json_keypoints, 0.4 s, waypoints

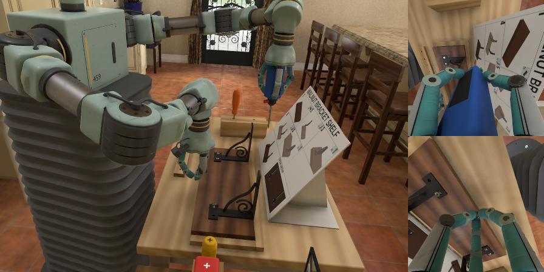R 418 -68 88, 0 0 -100, -67 74 0, 6, tips 0 -9 146, 12 6 146, -9 6 146. L 589 196 274, 0 0 -100, 78 63 0, 39, tips 0 23 145, 27 -17 145, -23 -15 145. Base. Camera 623 -743 589, -24 85 -47, 96 29 4
{"right": {"points": [418.6, -68.0, 208.1, 427.1, -77.7, 88.1, 409.6, -58.4, 88.1], "thumb": [0.0, -8.7, 146.2], "index": [11.7, 6.2, 146.3], "middle": [-9.5, 6.0, 146.4]}, "left": {"points": [589.6, 196.1, 394.4, 612.4, 214.9, 274.4, 566.5, 177.6, 274.4], "thumb": [0.0, 22.6, 145.0], "index": [27.5, -17.0, 145.4], "middle": [-23.3, -15.1, 145.3]}, "base": [0.0, 0.0, 0.000]}

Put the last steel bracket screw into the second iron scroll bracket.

{"right": {"points": [485.6, -146.2, 210.7, 492.5, -154.0, 90.7, 479.0, -139.1, 90.7], "thumb": [0.0, -4.0, 143.8], "index": [4.3, 3.0, 142.7], "middle": [-2.0, 3.3, 142.6]}, "left": {"points": [589.4, 196.2, 395.4, 606.4, 210.3, 275.4, 572.2, 182.5, 275.5], "thumb": [2.0, 5.6, 137.2], "index": [-17.5, 3.0, 113.4], "middle": [13.7, -4.1, 123.3]}}
